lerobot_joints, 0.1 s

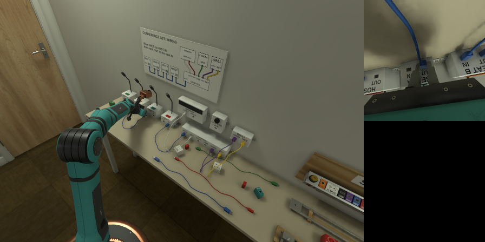R joints -47 17 99 -49 34 71, 716 564 37, 71 14 -69, -18 98 1, 15. Base. Camera 180 -367 880, 53 54 -65, 74 -67 5
{"j1.pos": -46.9, "j2.pos": 16.7, "j3.pos": 99.4, "j4.pos": -49.3, "j5.pos": 33.9, "j6.pos": 71.2, "grip.pos": 14, "forward.pos": 0.0, "left.pos": 0.0, "turn_left.pos": 0.0}

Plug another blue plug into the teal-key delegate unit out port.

{"j1.pos": -46.5, "j2.pos": 17.5, "j3.pos": 98.5, "j4.pos": -49.8, "j5.pos": 33.6, "j6.pos": 71.3, "grip.pos": 0, "forward.pos": 0.1, "left.pos": 0.0, "turn_left.pos": 0.0}
